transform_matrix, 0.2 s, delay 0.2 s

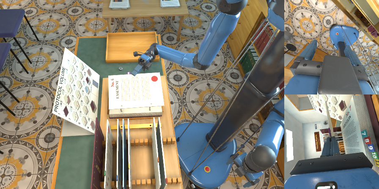R 404 -427 151, 89 44 -10, -6 -11 -99, 4. L 269 281 167, 0 0 -100, 0 -100 0, 94. Base. Camera 743 282 1105, -27 -49 -83, -88 48 1
right matrix: 0.444 -0.056 0.894 0.404 -0.893 -0.114 0.436 -0.427 0.078 -0.992 -0.101 0.151; gripper: 0.004
left matrix: 1.000 0.001 0.001 0.269 0.001 -1.000 -0.001 0.281 0.001 0.001 -1.000 0.167; gripper: 0.094
base: 0.000 0.000 0.000

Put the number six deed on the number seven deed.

right matrix: 0.423 -0.055 0.904 0.404 -0.903 -0.102 0.416 -0.429 0.070 -0.993 -0.093 0.148; gripper: 0.000
